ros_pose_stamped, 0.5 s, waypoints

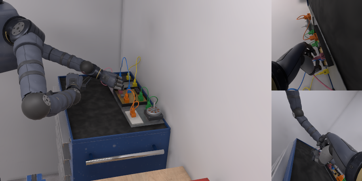R 310 -162 124, 46 58 -67, 41 53 74, 8, tips 18 30 106, 18 64 108, 6 44 74, -10 40 66, -21 39 59. L 602 -220 48, 85 -20 -49, 21 98 -4, 9, tips 18 -30 106, 18 -64 108, 7 -44 73, -10 -40 64, -22 -41 58. Base. Camera -522 -1375 841, 65 61 -45, 70 -71 6
right_pose: {position: {x: 0.3102, y: -0.1624, z: 0.1235}, orientation: {x: 0.296, y: 0.865, z: 0.382, w: 0.135}}
right_gripper: {position: 0.0083}
right_thumb: {thumb_x: 0.0175, thumb_y: 0.0305, thumb_z: 0.1062}
right_index: {index_x: 0.0180, index_y: 0.0641, index_z: 0.1083}
right_middle: {middle_x: 0.0061, middle_y: 0.0435, middle_z: 0.0739}
right_ring: {ring_x: -0.0096, ring_y: 0.0403, ring_z: 0.0659}
right_little: {little_x: -0.0210, little_y: 0.0387, little_z: 0.0591}
left_pose: {position: {x: 0.6021, y: -0.2205, z: 0.0479}, orientation: {x: 0.083, y: 0.860, z: -0.069, w: 0.500}}
left_gripper: {position: 0.0087}
left_thumb: {thumb_x: 0.0176, thumb_y: -0.0301, thumb_z: 0.1062}
left_index: {index_x: 0.0176, index_y: -0.0639, index_z: 0.1078}
left_middle: {middle_x: 0.0065, middle_y: -0.0437, middle_z: 0.0733}
left_ring: {ring_x: -0.0101, ring_y: -0.0395, ring_z: 0.0639}
left_little: {little_x: -0.0220, little_y: -0.0405, little_z: 0.0575}
base: {forward: 0.0000, left: 0.0000, turn_left: 0.000}

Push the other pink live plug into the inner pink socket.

right_gripper: {position: 0.0085}
right_thumb: {thumb_x: 0.0176, thumb_y: 0.0304, thumb_z: 0.1062}
right_index: {index_x: 0.0180, index_y: 0.0639, index_z: 0.1083}
right_middle: {middle_x: 0.0059, middle_y: 0.0437, middle_z: 0.0739}
right_ring: {ring_x: -0.0097, ring_y: 0.0404, ring_z: 0.0658}
right_little: {little_x: -0.0211, little_y: 0.0388, little_z: 0.0587}
left_pose: {position: {x: 0.6012, y: -0.2214, z: 0.0483}, orientation: {x: 0.083, y: 0.860, z: -0.069, w: 0.500}}
left_gripper: {position: 0.0085}
left_thumb: {thumb_x: 0.0175, thumb_y: -0.0297, thumb_z: 0.1061}
left_index: {index_x: 0.0173, index_y: -0.0639, index_z: 0.1076}
left_middle: {middle_x: 0.0065, middle_y: -0.0438, middle_z: 0.0734}
left_ring: {ring_x: -0.0101, ring_y: -0.0405, ring_z: 0.0664}
left_little: {little_x: -0.0211, little_y: -0.0393, little_z: 0.0590}
base: {forward: -0.0001, left: 0.0000, turn_left: 0.000}
